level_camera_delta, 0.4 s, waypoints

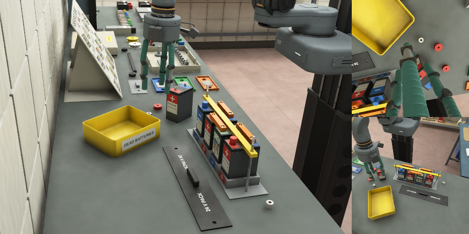R -35 434 1076, -5 100 -2, -71 -2 71, 61. Camera 561, 2 45 90, 100 -4 0

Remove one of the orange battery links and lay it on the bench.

R582467376499500507549
